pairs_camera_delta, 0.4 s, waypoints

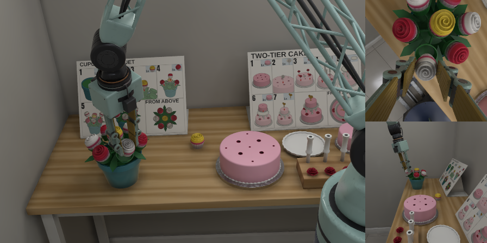R -169 63 1291, 3 71 70, 71 -51 48, 44. Base. Camera 930, -7 -85 -53

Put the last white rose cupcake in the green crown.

position x=-6 y=+4 z=+8 rotation rx=+0.9 ry=-0.1 rz=+1.6 grip=-1 | base forward=+0 left=+0 turn_left=+0.0
